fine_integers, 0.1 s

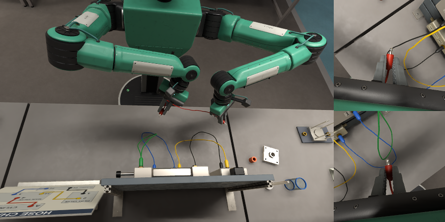R 490 9 251, 36 -34 -87, -42 -89 17, 13. L 513 274 219, 29 30 -91, 71 -70 0, 13. Base. Camera 828 -72 939, -44 13 -89, 3 99 13
48985,932,25074,27490,-5513,6303,1263,51260,27441,21850,-26895,-11250,-5879,1263,0,0,0

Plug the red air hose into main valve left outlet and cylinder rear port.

52991,2896,25497,27772,-3952,6400,0,53167,26663,24700,-27999,-9160,-6232,0,-18,-2,2
